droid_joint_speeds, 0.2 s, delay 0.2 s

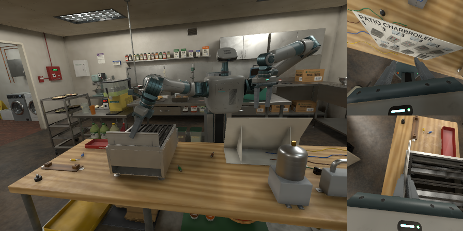R joints 113 50 -116 61 -101 100 -70, 665 -656 250, -11 -47 -88, -97 24 -1, 10. L joints 132 25 -111 113 -55 76 -93, 487 77 308, 0 0 -100, 20 -98 0, 66. Torso joints 654. Base. Camera 1440 -481 553, -96 3 -27, 5 100 -6

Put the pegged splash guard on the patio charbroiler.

[0.14, -0.05, 0.02, -0.07, 0.01, 0.15, -0.10, 0.78, -0.20, 0.13, -0.09, -0.62, 0.04, 0.30, -0.49, 0.73, -0.001, 0.000, 0.000, 0.00]
